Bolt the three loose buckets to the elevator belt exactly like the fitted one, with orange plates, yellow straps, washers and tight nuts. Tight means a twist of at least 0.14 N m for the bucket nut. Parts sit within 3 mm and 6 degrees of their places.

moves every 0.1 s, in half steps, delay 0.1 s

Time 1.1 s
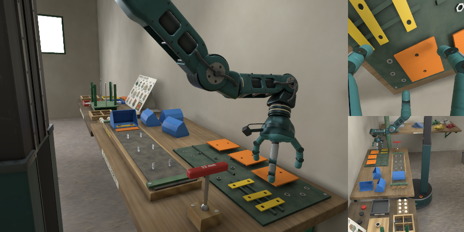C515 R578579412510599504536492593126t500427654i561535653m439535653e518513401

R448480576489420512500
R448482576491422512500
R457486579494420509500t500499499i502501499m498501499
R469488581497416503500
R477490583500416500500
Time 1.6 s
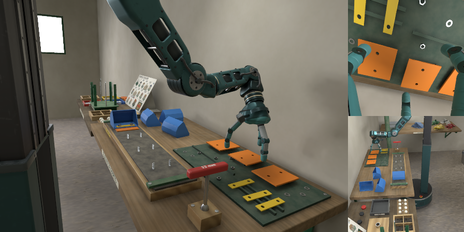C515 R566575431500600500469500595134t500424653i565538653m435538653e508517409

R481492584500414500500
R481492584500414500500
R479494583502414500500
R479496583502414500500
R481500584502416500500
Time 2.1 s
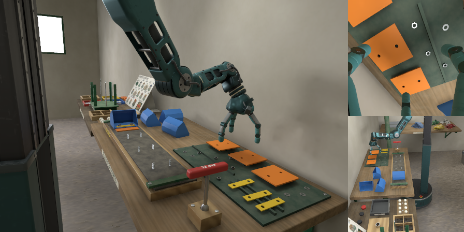C515 R561573454500600500409500542134t500424652i565538653m435538652e499520415

R481504584502416500500
R481508582502416500500
R483516574502424500500
R486524560502438500500
R491528539502458500500
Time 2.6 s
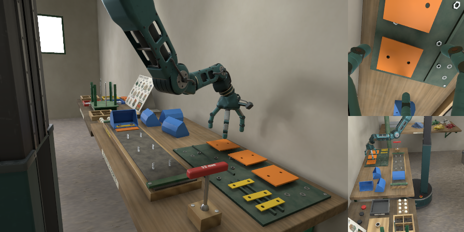C515 R555576478500600499407500463134t500424652i565538653m435538652e497518420

R494526519502480500500
R497518505502494500500
R500508502
R500502500500500500500
R500500498
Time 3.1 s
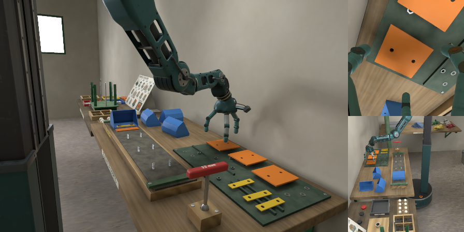C515 R555580480500600500411500454134t500424652i565538653m435538652e498517421

hold
R502508500
R503522503
R503536503
R503546503
R503546503500500498500
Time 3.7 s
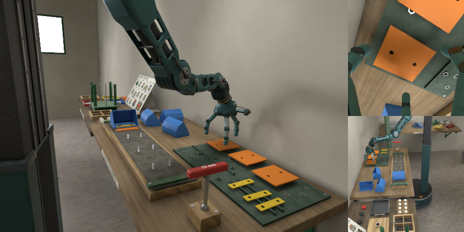C515 R555585481500600500411500454134t500424652i565538653m435538652e499516422

R502536502
R500522500
hold
hold
Rt500501500
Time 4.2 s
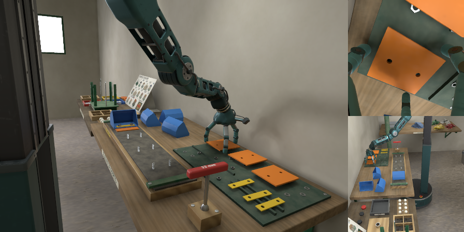C515 R556593481501600500411500454134t500424652i565538653m435538652e500513425

Rt500508500i495497500m505497500
Rt500513500i490494500m510494500
Ri490494500m510494500
Rt500506500i490494500m510494500
Rt500500501i499500500m501500500
Rt500498501i493496501m507496501
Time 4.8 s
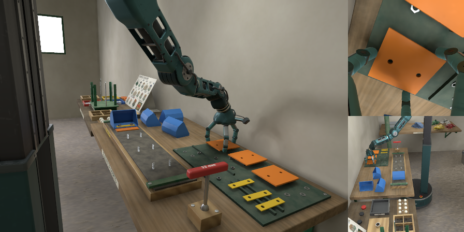C515 R556593481501600500411500454113t500436652i557533652m443533652e500513425

Rt500504501i486492501m514492501
Rt500509501i480489500m520489500
hold
Rm519489500
Ri481489500
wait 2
R500494500
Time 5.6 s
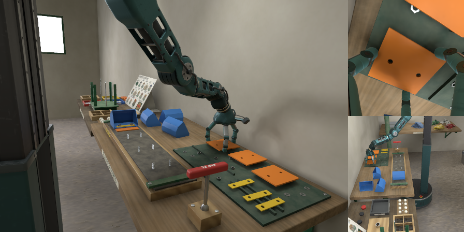C515 R556593481501600500411501454111t500437654i556532653m444532653e500513425

R500484500
R491466502
R474448504
R447440508i481490500
R419440514i481490500m520490500
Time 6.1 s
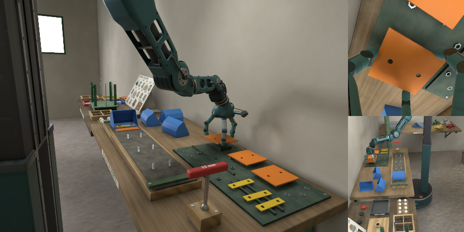C515 R552584482501600500411501454111t500437654i556532653m444532653e497517422

R398450518i480490500m520490500
R388460522i480490500m520490500
R384472523i480490500m520490500
R382478522i480490500m520490500
R382484522i480490500m520490500
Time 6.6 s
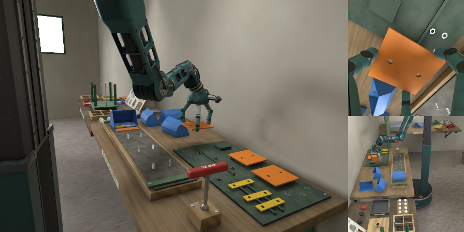C515 R520572488501600500411501454111t500437654i556532653m444532653e479525419

R380486522i480490500m520490500
R380490522i480490500m520490500
R382492522i480490500m520490500
R382496522i480490500m520490500
R380500524i480491500m520491500
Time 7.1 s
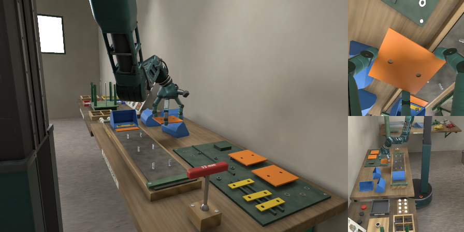C515 R491570493501600500411501455111t500437654i556532653m444532653e468526421

R382502522i480491500m520491500
R384506521i480491500m520491500
R395508519i480491500m520491500
R412512515i480491500m520491500
R438514512i480491500m520491500
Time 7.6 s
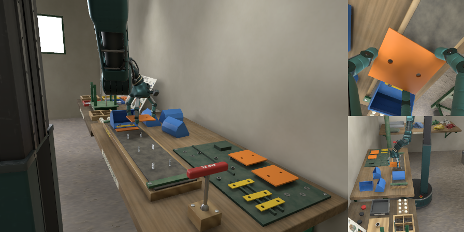C515 R458572500501600500411501455111t500437654i556532653m444532653e454522427

R464514506i480491500m520491500
R485510503i480491500m520491500
R496504501i480491500m520491500
Ri480491500m520491500
Ri480491500m520491500
Ri480491500m521491500
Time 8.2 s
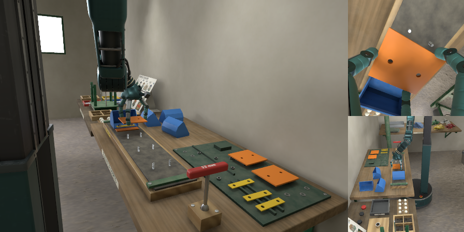C515 R453574501501600500411500454111t500437654i556532653m444532653e451520428

R504502493i479491500m521491500
R508506483i479492500m521492500
R512514466i479492500m521492500
R518524449i479492500m521492500
R521532443500500498500i479492500m521492500
R517532455i479492500m521492500
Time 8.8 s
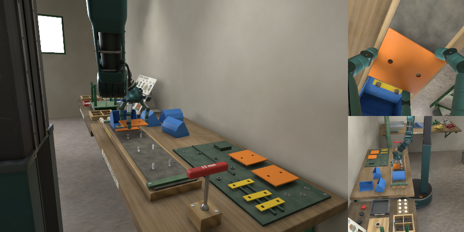C515 R455577494500600500411500454111t500437654i556532653m444532653e453525421

R511528472i479492500m521492500
R505520489i479492500m521492500
R500516498i479492500m521492500
R498516502i479492500m521492500
R498514500i479492500m521492500
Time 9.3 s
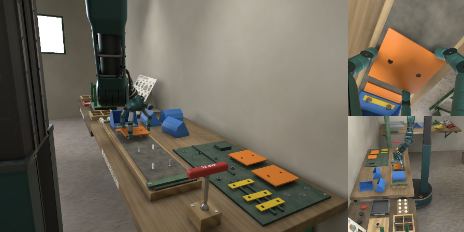C515 R458584487501600500411501455111t500437654i556532653m444532653e455529414

R500512500i479492500m521492500
R500508498i479492500m521492500
Ri479492500m521492500
R500500500t500506500i479492500m521493500
Ri479492500m521493500
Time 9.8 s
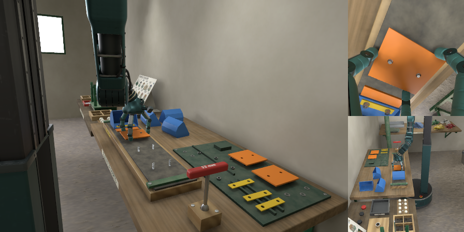C515 R458587487501600500411501454111t500437654i556532653m444532653e455529414

Ri479492500m521493500
R500504500i479492500m521493500
R500512500t500505501i480492500m520492500
R500514500t500503501i490497501m510497501
Rt500500499i500500501m500500501
Rt500499500i501500500m499500500
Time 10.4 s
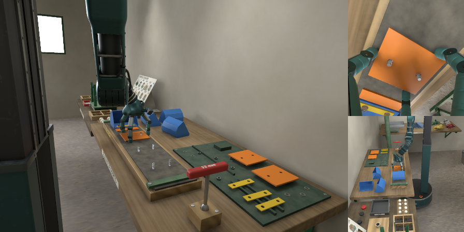C515 R458589487501600500411501454112t500436654i556532653m444532653e455529414

Rt500498500i501501500m499501500
Rt500498500i501501500m498501500
Rt500497500i502501500m497502500
Rt500491500i508504500m491505500
Rt500491499m489506499
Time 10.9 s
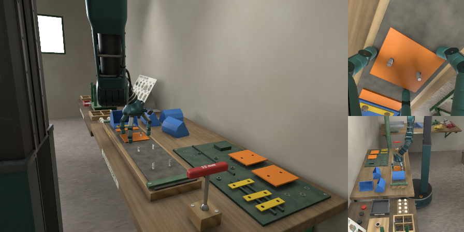C515 R458589487501600500411501454119t500433654i559534653m441534653e455529414

Rm490506499
Rt500497499m498501499
Rm502499500
hold
R500492500
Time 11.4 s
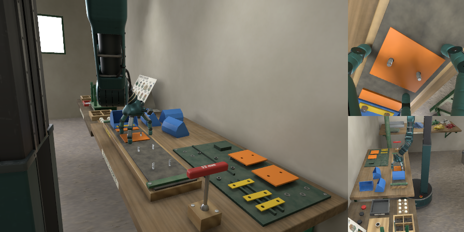C515 R458589487501600500411501454135t500424652i566538653m433538652e455529414

R500482500
R500466500
R500450500
R500448500
R500460498
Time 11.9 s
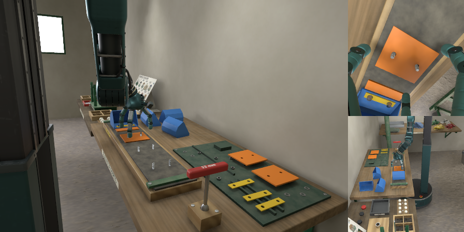C515 R458580487501600500411501454135t500424652i566538653m434538652e455529414

R500478498
hold
hold
hold
B498500496
B494500485
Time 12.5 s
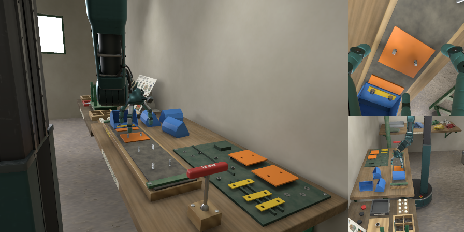C515 R458576487501600500411501454135t500424652i566538653m434538652e455529415

B487500469
R500498500 B481501454
R498498498 B476501443
B472502435
B470502430
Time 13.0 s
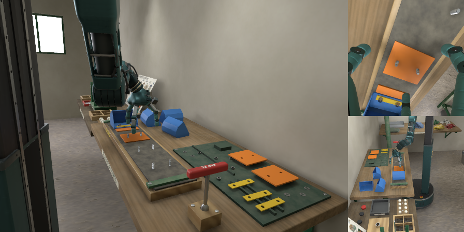C515 R465576482501600500406501466135t500424652i566538653m434538652e453529411

R502500500 B470502428
B471502431
B473502437
B476501445
B481501457
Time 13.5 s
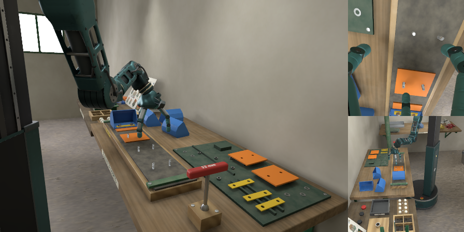C515 R478576470501600500400501492135t500424652i566538653m434538652e447529405

R500502502 B487501469
R500502502 B493500484
B503500497
R502500500 B516500505
B531501508
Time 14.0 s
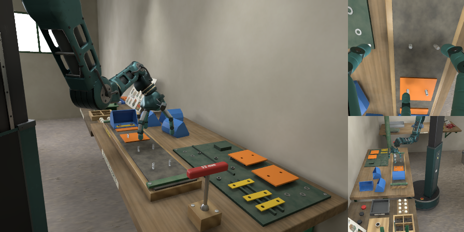C515 R481576465502600500400502502135t500424652i566538653m434538652e444529403

B543501511
B553501511
B558501512
B558501513
B554501513
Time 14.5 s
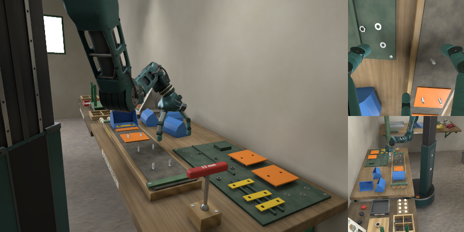C515 R503576464501600500400501497135t500424652i566538653m434538652e472529400

B545501511
B533500508
B519500504
hold
hold
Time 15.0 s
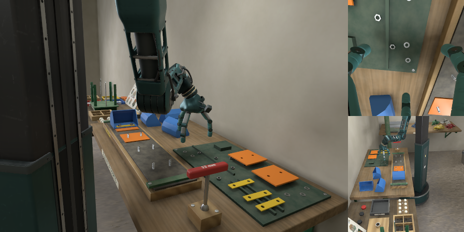C515 R519576463501600500400501494135t500424652i566538653m434538652e487529398

hold
hold
hold
hold
R511498496500498500500
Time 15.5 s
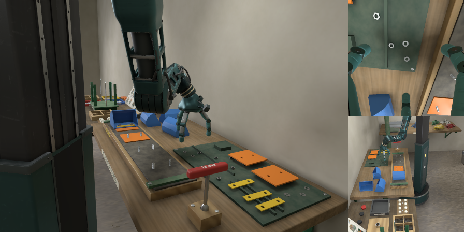C515 R518576463501600500400501494135t500424652i566538653m434538652e486529398

R522494495500494500500
R541488489500490500500
R566486482500486500500
R590484475500480502500
R609484472500478502500
